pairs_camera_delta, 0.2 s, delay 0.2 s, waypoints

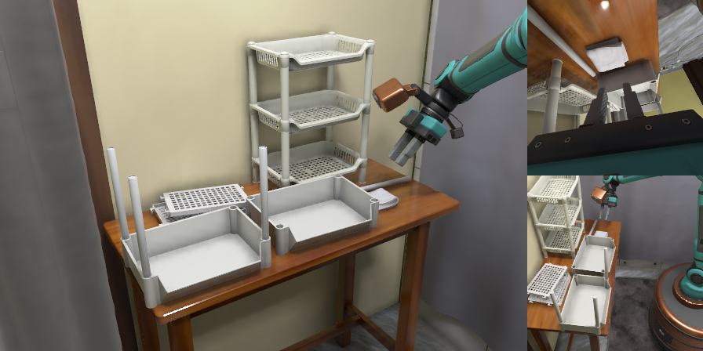R 327 -43 1210, -58 80 17, 28 39 -88, 26. Camera 598, -3 -91 -42

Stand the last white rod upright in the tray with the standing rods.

position x=+38 y=-12 z=+53 rotation rx=-1.3 ry=-6.2 rz=+1.7
